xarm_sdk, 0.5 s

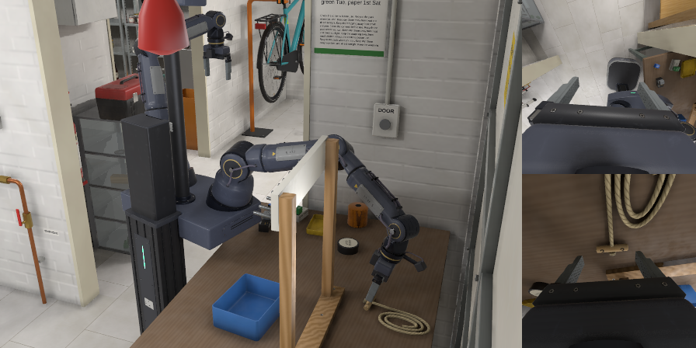R 59 -730 59, -6 28 -96, -98 -21 0, 96. L 424 248 492, 0 0 -100, 0 -100 0, 110. Base. Camera -1201 -1380 1012, 70 60 -39, 65 -76 -2
right.set_servo_cartesian([59.2, -729.5, 58.6, -179.8, 16.6, -77.5])
right.set_gripper_position(742)
left.set_servo_cartesian([423.8, 248.4, 491.7, 180.0, 0.0, 0.0])
left.set_gripper_position(850)
base.move(0.0, 0.0, 0.0)

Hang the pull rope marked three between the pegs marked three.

right.set_servo_cartesian([50.0, -720.6, 23.0, -179.5, 16.4, -77.7])
left.set_servo_cartesian([423.9, 248.6, 491.7, 179.9, 0.0, 0.0])
base.move(0.1, 0.0, 0.0)
